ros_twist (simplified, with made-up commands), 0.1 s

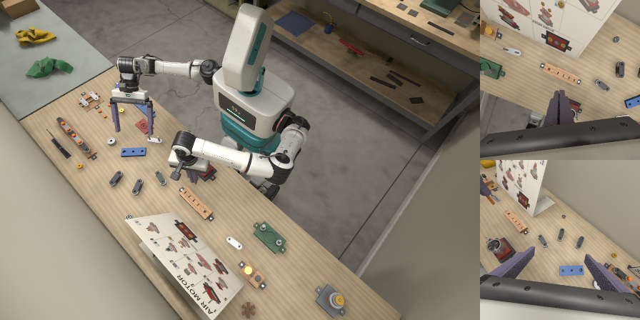R 481 -272 222, 47 34 -82, 58 -81 0, 128. L 471 68 211, 0 0 -100, 49 -87 0, 2. Base. Camera 700 456 1151, -38 -29 -88, -65 76 3

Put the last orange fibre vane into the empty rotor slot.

right_twist: {linear: {x: 0.000, y: 0.000, z: 0.000}, angular: {x: 0.00, y: 0.00, z: 0.00}}
right_gripper: {position: 0.128}
left_twist: {linear: {x: -0.185, y: -0.112, z: 0.043}, angular: {x: 0.02, y: 0.01, z: 1.37}}
left_gripper: {position: 0.000}
cmd_vel: {linear: {x: 0.000, y: 0.000}, angular: {z: 0.00}}
